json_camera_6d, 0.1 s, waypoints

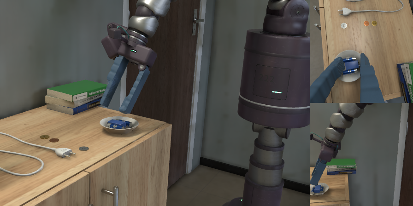R -134 -1 1113, -41 91 -4, -84 -36 39, 50. Camera 1200, 5 -96 -28
{"arm": {"position": [-0.134, -0.001, 1.113], "rotation": [-0.342, -0.200, -0.918, -0.844, -0.365, 0.394], "gripper": 0.050}}

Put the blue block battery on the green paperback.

{"arm": {"position": [-0.135, 0.002, 1.112], "rotation": [-0.337, -0.207, -0.919, -0.842, -0.371, 0.392], "gripper": 0.050}}
